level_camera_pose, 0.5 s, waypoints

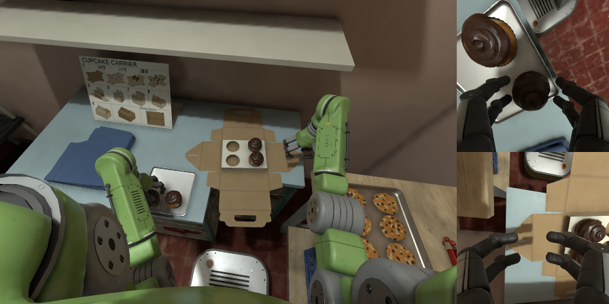R 275 654 412, -14 99 0, -99 -14 0, 40, tips 18 -28 130, 18 28 131, -18 28 130, -18 -28 130. L -301 699 247, 0 100 -1, -66 0 -75, 73, tips 19 45 146, 18 -45 146, -18 -45 146, -18 45 147. Base. Head 8 57. Camera 747, 0 84 54, 100 0 0
R569663353486599500401486500040t500500500i500500500m500500500r500500500 L425675312500600499434500425073t500500500i500500500m500500500r500500500 B500500500 E500500

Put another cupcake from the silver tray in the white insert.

Ri500501500 L425676312500600499434500425055t500488500i500511500m500511500r500489500
